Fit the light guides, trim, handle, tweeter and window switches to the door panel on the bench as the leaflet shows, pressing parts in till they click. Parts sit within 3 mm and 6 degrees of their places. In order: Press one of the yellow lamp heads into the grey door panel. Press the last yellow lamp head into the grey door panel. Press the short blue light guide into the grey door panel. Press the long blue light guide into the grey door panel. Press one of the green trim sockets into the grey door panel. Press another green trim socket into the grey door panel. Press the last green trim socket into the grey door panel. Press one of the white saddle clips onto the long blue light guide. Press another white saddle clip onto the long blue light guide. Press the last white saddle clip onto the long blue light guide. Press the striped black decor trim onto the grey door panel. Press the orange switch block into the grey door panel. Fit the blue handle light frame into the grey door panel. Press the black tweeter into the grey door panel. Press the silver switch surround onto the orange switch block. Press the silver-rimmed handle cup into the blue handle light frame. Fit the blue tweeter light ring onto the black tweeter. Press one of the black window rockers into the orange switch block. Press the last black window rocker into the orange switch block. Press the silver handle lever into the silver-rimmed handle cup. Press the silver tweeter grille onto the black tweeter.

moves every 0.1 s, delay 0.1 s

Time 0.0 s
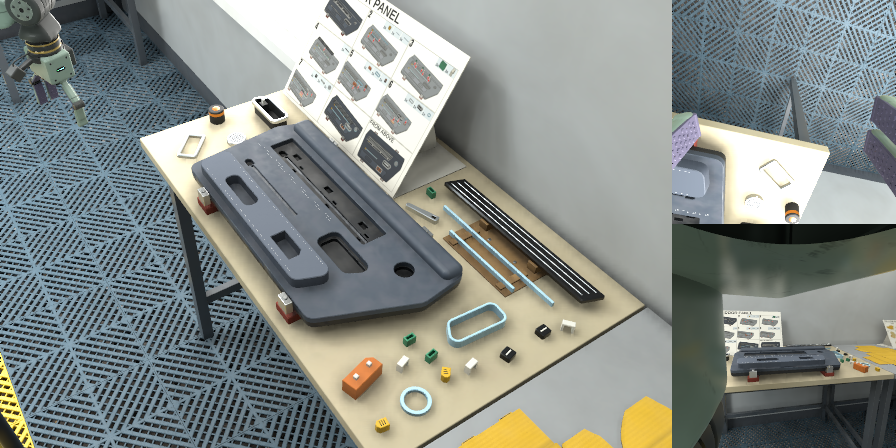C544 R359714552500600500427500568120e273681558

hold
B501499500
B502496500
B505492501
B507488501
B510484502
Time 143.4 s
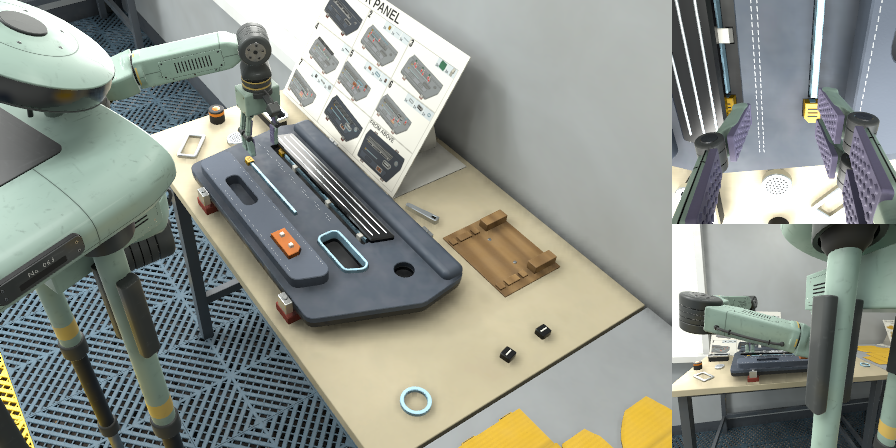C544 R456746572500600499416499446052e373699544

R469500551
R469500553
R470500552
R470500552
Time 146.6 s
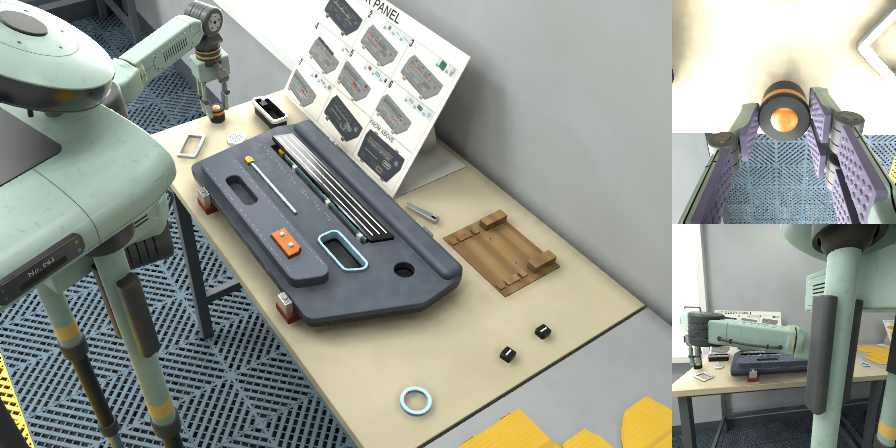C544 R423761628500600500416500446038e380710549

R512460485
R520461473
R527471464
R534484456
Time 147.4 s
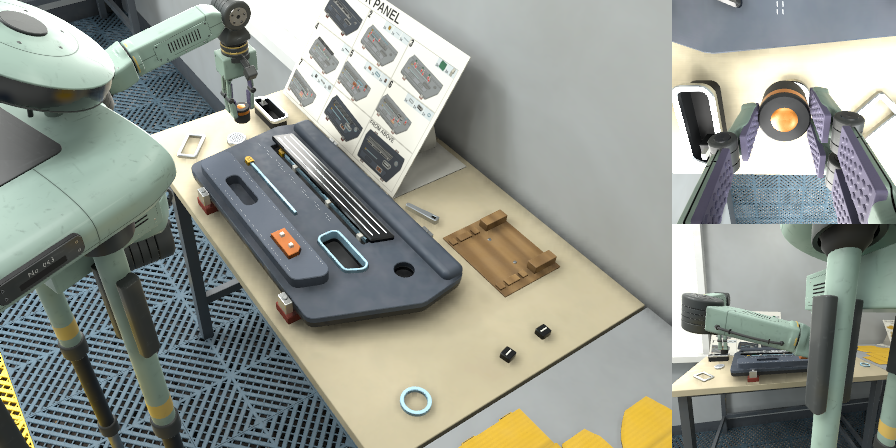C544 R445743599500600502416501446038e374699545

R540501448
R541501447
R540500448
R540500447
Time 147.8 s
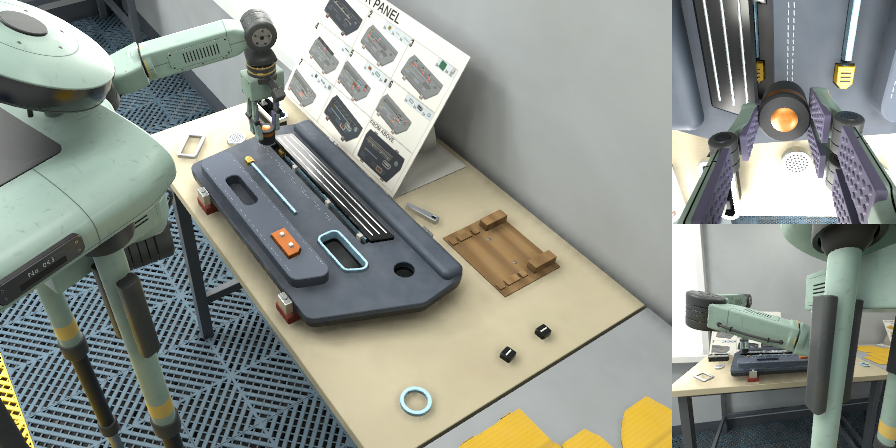C544 R462743577500600501416500446038e377697546

R540500448
R540500448
R540500447
R540500448499500500500
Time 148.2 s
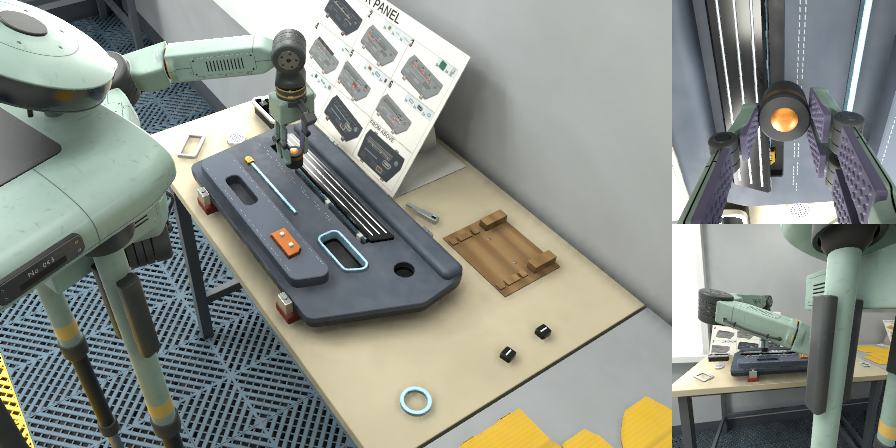C544 R479743555500600501416500446038e388694548

R539500449
R540501448
R539500448
R539500448
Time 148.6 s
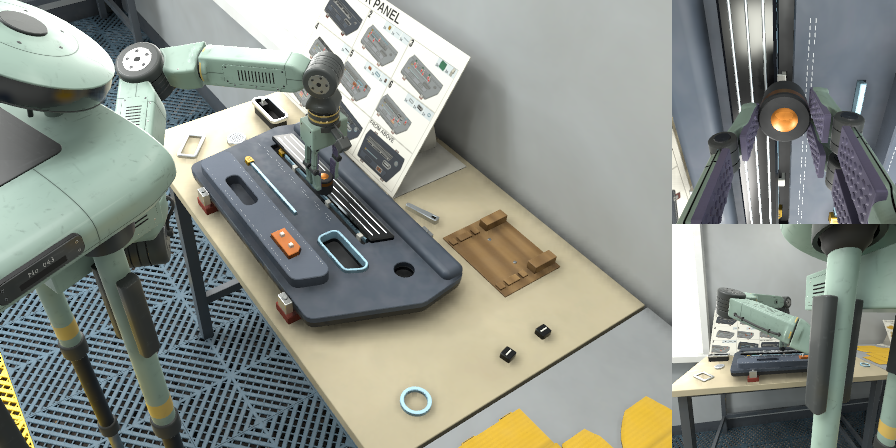C544 R496743533499600501416500446038e405690550

R540500448
R540500448
R539500448
R538499449e556509487
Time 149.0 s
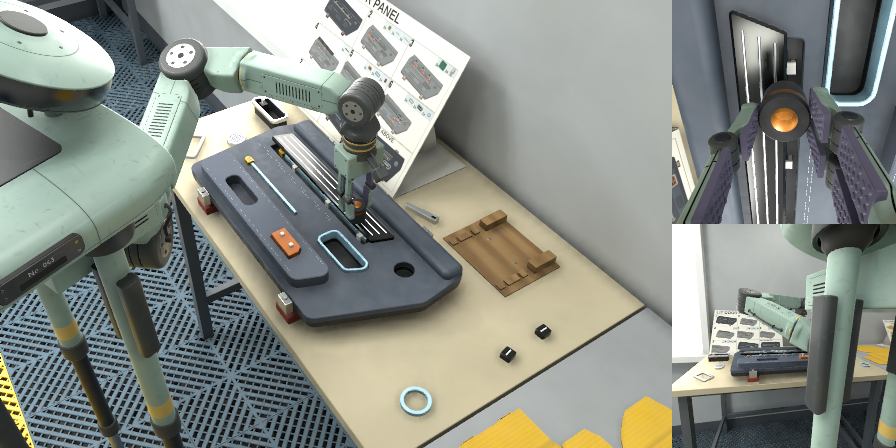C544 R513743511499600501416499446038e428687548

R538500449e556515485
R536501454
R532500459
R523503469
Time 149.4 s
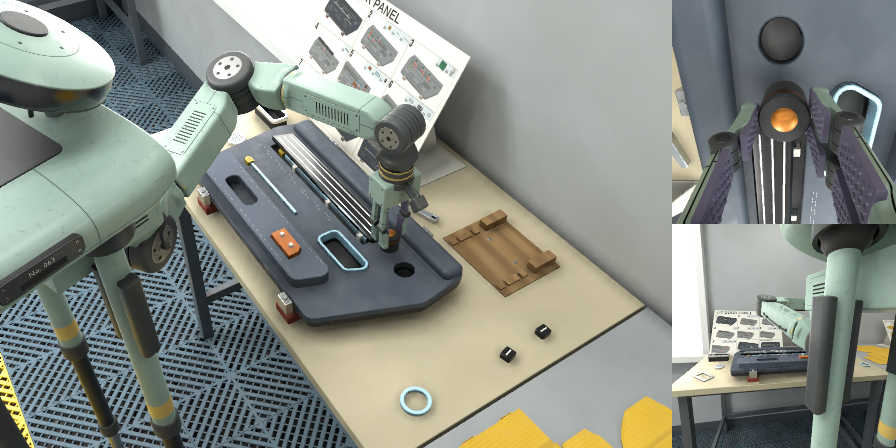C544 R529744491499600500416499446038e451690541

R515507479
R508510490
R504510497
R501507500
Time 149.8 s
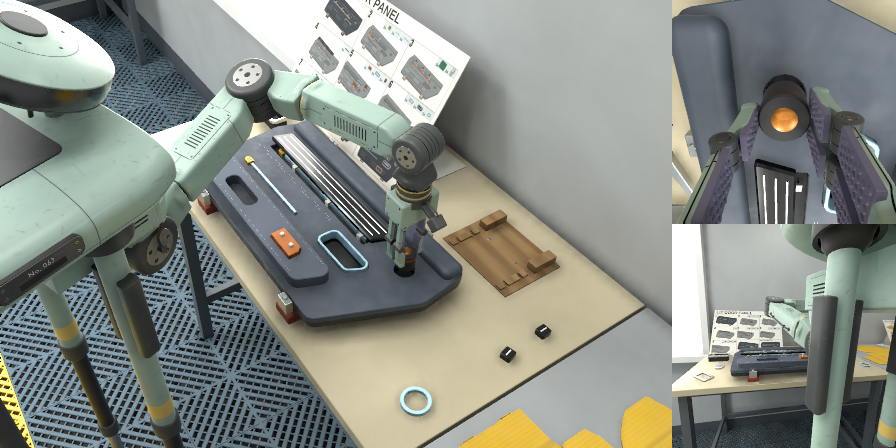C544 R535747483500600500416500446038e461690535

hold
hold
hold
R499501500
R498503500500500499500
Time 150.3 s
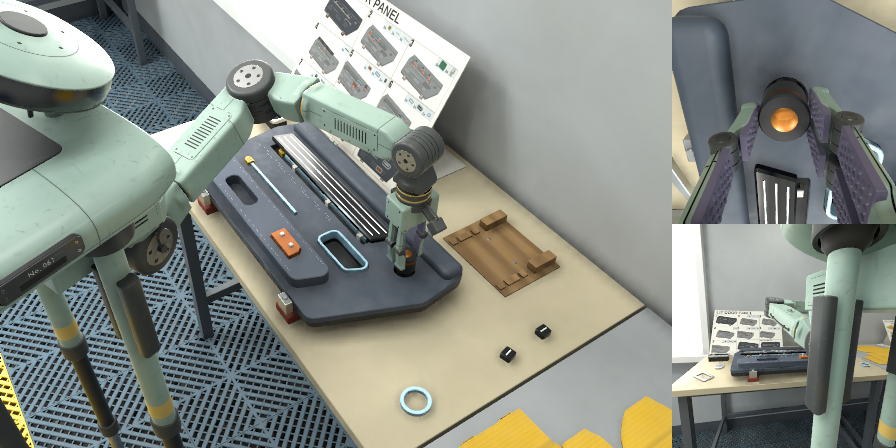C544 R535748483500600500416500446038e461691535

R498504500
R499505500
R500509500
R500511500
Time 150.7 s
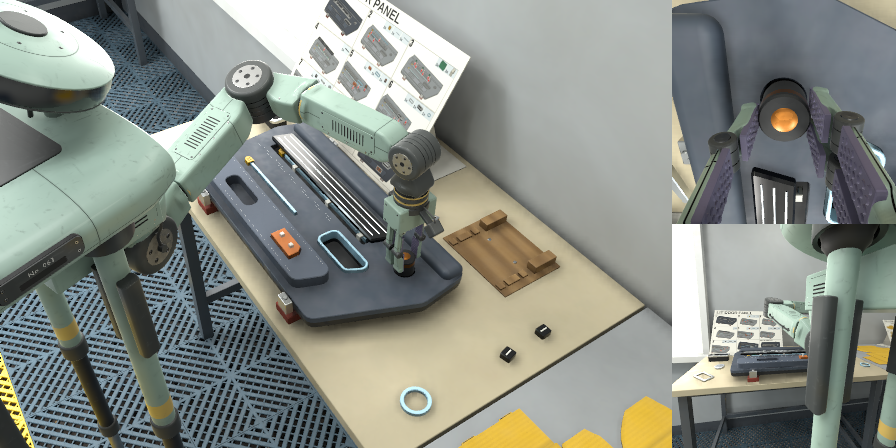C544 R534750483501600500416501446038e461692536

R500512500
R500512500
R500513500
R500512500
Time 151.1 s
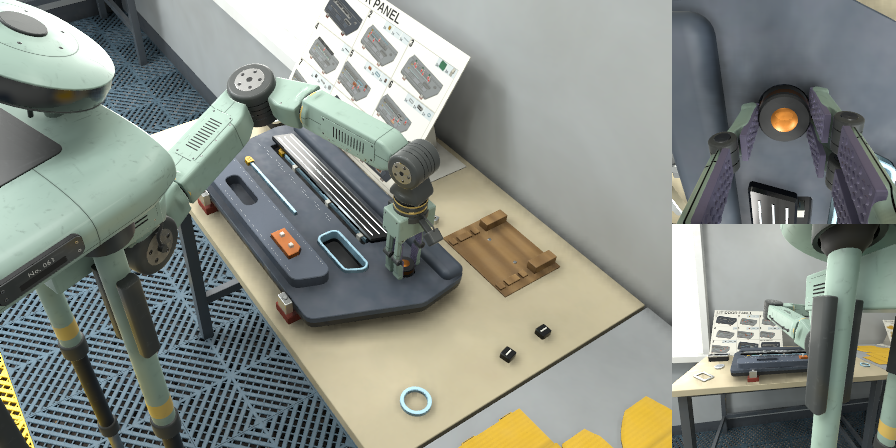C544 R534755483501600500416501446038e461694536

R500512500
R500510500
R500504500
R499498500
